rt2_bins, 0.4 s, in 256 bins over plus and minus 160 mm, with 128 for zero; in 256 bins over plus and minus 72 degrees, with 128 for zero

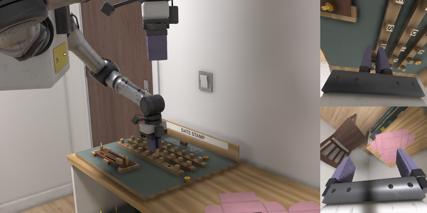R 365 -367 1400, 0 0 -100, 0 100 0, 94. L 365 256 944, 0 0 -100, 83 55 0, 13. Base. Camera 332 -1241 1513, 4 96 -26, 100 -5 -4

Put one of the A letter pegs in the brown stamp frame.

0 128 128 128 128 128 128 0 56 156 127 128 128 128 255 128 128 128
